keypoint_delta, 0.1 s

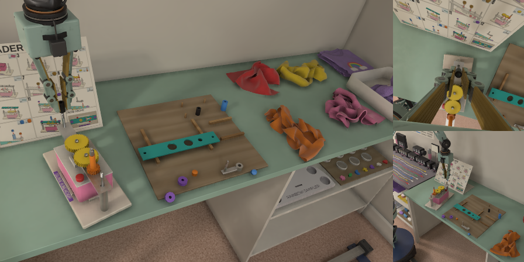R -290 574 711, 0 100 0, 79 0 61, 17. Base. Camera 780, 10 66 75, 99 -14 0

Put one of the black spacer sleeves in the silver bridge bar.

R499507500513500511487500491 B500500500
